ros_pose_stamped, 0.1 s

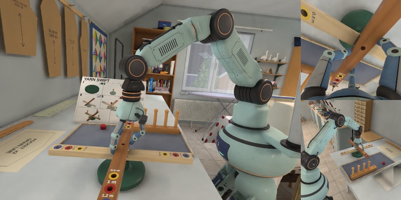R 511 275 956, 0 -2 -100, 100 8 -1, 84, tips 0 -6 143, 58 38 146, -60 42 145. Base. Camera 422 728 1212, 6 -97 -22, -99 -8 8
pose: {position: {x: 0.5111, y: 0.2752, z: 0.9556}, orientation: {x: 0.678, y: 0.735, z: -0.010, w: 0.006}}
gripper: {position: 0.0837}
thumb: {thumb_x: 0.0000, thumb_y: -0.0063, thumb_z: 0.1431}
index: {index_x: 0.0585, index_y: 0.0382, index_z: 0.1458}
middle: {middle_x: -0.0605, middle_y: 0.0416, middle_z: 0.1452}
base: {forward: 0.0000, left: 0.0000, turn_left: 0.000}

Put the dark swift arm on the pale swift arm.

pose: {position: {x: 0.5111, y: 0.2753, z: 0.9536}, orientation: {x: 0.678, y: 0.735, z: -0.009, w: 0.006}}
gripper: {position: 0.0691}
thumb: {thumb_x: 0.0000, thumb_y: 0.0103, thumb_z: 0.1322}
index: {index_x: 0.0519, index_y: 0.0240, index_z: 0.1471}
middle: {middle_x: -0.0559, middle_y: 0.0288, middle_z: 0.1471}
base: {forward: -0.0001, left: 0.0000, turn_left: 0.000}
